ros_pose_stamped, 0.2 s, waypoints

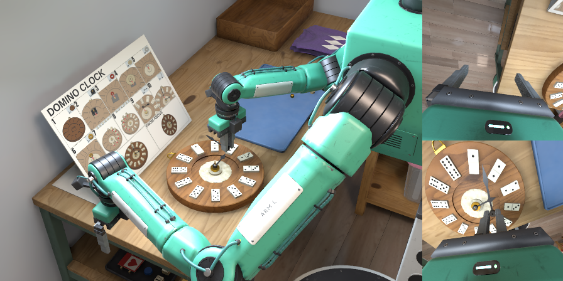R 505 -39 103, -1 0 -100, -30 -95 0, 14. L 575 402 121, 0 0 -100, 0 -100 0, 110. Base. Camera -80 1058 1155, 39 -66 -64, -87 -49 -2
right_pose: {position: {x: 0.5052, y: -0.0388, z: 0.1034}, orientation: {x: 0.989, y: -0.151, z: -0.004, w: 0.002}}
right_gripper: {position: 0.0139}
left_pose: {position: {x: 0.5747, y: 0.4016, z: 0.1214}, orientation: {x: 1.000, y: 0.000, z: -0.001, w: 0.001}}
left_gripper: {position: 0.1100}
base: {forward: 0.0000, left: 0.0000, turn_left: 0.000}

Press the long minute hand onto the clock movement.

right_pose: {position: {x: 0.5187, y: -0.0025, z: 0.0994}, orientation: {x: 0.999, y: -0.035, z: -0.002, w: -0.002}}
right_gripper: {position: 0.0069}
left_pose: {position: {x: 0.5747, y: 0.4018, z: 0.1212}, orientation: {x: 1.000, y: 0.000, z: -0.001, w: 0.001}}
base: {forward: 0.0000, left: 0.0002, turn_left: 0.000}
